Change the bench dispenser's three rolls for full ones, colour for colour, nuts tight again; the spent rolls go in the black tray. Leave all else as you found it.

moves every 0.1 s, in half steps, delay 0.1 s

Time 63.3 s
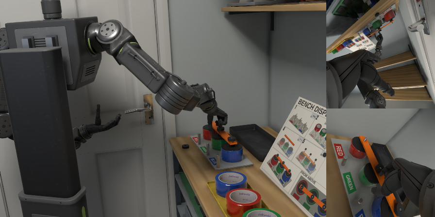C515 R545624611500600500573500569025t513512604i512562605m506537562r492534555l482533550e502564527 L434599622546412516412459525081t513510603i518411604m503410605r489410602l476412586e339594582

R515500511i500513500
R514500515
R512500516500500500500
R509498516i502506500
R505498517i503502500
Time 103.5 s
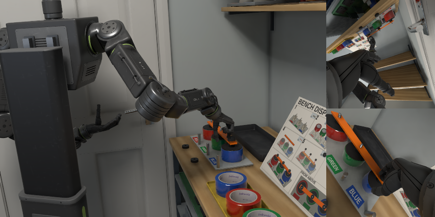C515 R548624589500600500588500548026t512512605i514564605m505537562r492534555l482532550e487565516 L435600623546413516412459525081t513510603i518411604m503410605r489410602l476412586e339594582

R490500480i498496500
R492500480i497500500
R497500481i497503501
R499500482i498505500
R502500482i498506501
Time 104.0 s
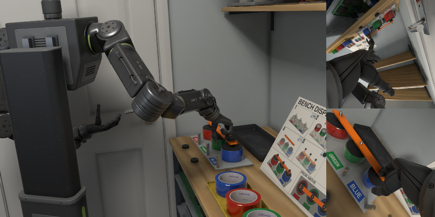C515 R547624586500600500588500548023t512512605i513559605m505537562r492534555l482532550e485565513 L435599622546412516412459525081t513510603i518411604m503410605r489410602l476412586e339594582

R502500482i498507500
R506500483i498508500
R509500486i498509500
R513500488i499509500
R515500489i499510500
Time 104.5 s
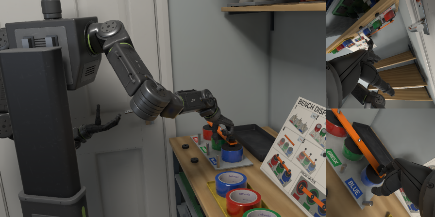C515 R547624583500600500588500548025t512512605i512562605m505537562r492534555l482532550e484563512 L434599622546412516412459525081t513510603i518411604m503410605r489410602l476412586e339594582

R516500491i499511500e501502501
R516500494i499511500e500506503
R516500499i499512500e500512508
R517500504i500511501e502514511
R517500509i500511501e504512513
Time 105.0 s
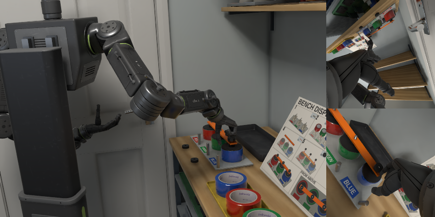C515 R550624581500600500588500547026t512512605i511565605m505537562r492534555l482532550e484563512 L434599622546412516412459525081t513510603i518411604m503410605r489410602l476412586e339594582

R518500511i501509500
R515500513
R512498513i502504500
R508498514i502501500
R506496516i502499500
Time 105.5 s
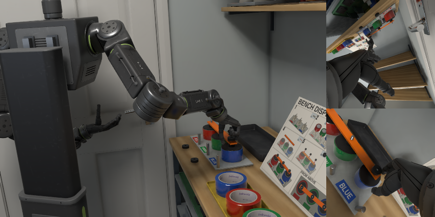C515 R553625582500600500588500547031t512512605i511574605m505537562r492534555l482532550e486565514 L435600622546413516413459525081t513510603i518411604m503410605r489410602l476412586e339594582

R505498517i502496500
R503498519i502495500
R499498517i501494500
R496498517i501494500
R495498518i501494500
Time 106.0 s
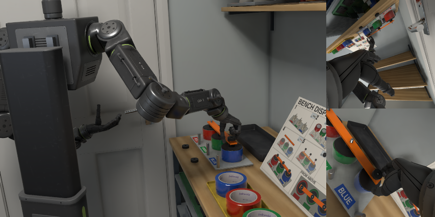C515 R554624585500600500588500547030t512512605i513571605m505537562r492534555l482532550e488566516 L435600622546413516413459525081t513510603i518411604m503410605r489410602l476412586e339594582

R492498518i501493500
R489498518i501493500
R487498515i501493500
R485498514i501492500
R484498509i501492500
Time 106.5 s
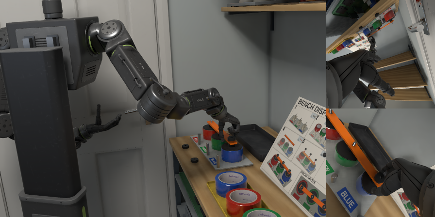C515 R553624588501600500588500547029t512512605i513570605m505537562r492534555l482532550e488567518 L435600622546413516413459525081t513510603i518411604m503410605r489410602l476412586e339594582

R481498506i501491500
R480498502
R479500501i500491499
R479500498i500491499
R480500494
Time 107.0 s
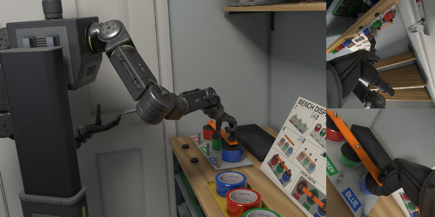C515 R551624590501600500588500548028t512512605i514568606m505537562r492534555l482532550e487568518 L435600622546413516413459525081t513510603i518411604m503410605r489410602l476412586e339594582

R482498489
R482498487i499492499
R484498485
R487500482i498494499
R490500480i498497499
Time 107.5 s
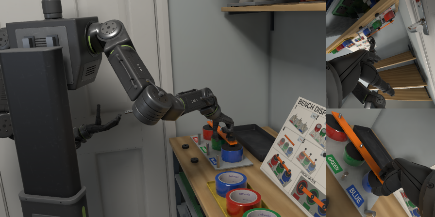C515 R548624589500600500588500548025t512512605i514562605m505537562r492534555l482532550e485568516 L435600623546413516412459525081t513510603i518411604m503410605r489410602l476412586e339594582

R492500480i498500500
R495500480i498503500
R497500481i498505501
R499500482i498506500
R502500482i498507501
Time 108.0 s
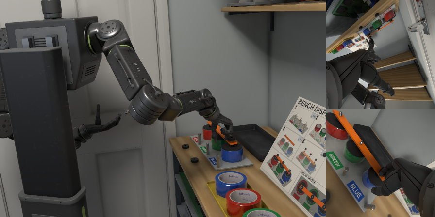C515 R546624585500600500588500548024t512512605i513560605m505537562r492534555l482532550e482567514 L435600622546412516412459525081t513510603i518411604m503410605r489410602l476412586e339594582

R506500483i498507500
R509500483i498508500
R512500486i498508500
R512500486i498509500
R515500489i498510500
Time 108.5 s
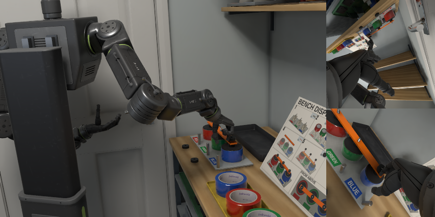C515 R547624582500600500588500548025t512512605i512562605m505537562r492534555l482532550e482566513 L434599622546412516412459525081t513510603i518411604m503410605r489410602l476412586e339594582

R516500494i498511500
R518500499i499511500
R518500502
R518500505i500510501
R518500508i500510501
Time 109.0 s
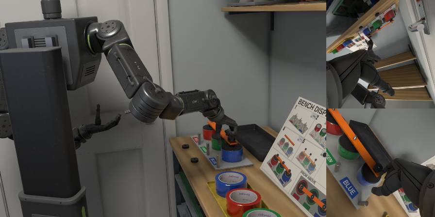C515 R550624581500600500588500547027t512512605i511566605m505537562r492534555l482532550e483565513 L434599622546412516412459525081t513510603i518411604m503410605r489410602l476412586e339594582

R515500511i501508500
R512500513i502505500
R509498516i502502500
R508498517i502500500
R505498517i502498500
